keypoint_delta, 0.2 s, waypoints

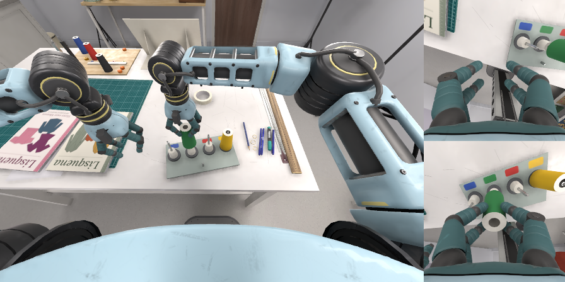R -87 381 290, 0 100 0, 100 0 -10, 19, tips 19 -17 130, 19 17 130, -19 17 130, -19 -18 130. L -246 363 211, 1 100 0, 95 0 31, 38, tips 19 27 131, 19 -27 131, -19 -27 131, -19 27 131. Base. Head 0 57. Camera 558, 0 84 54, 100 0 0

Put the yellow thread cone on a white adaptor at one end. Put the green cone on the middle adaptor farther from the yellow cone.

R500531500515500499485500502t500507498i500487495m501486495r500516493 L500500500495500498504500501t500500500i500500500m500500500r500500500
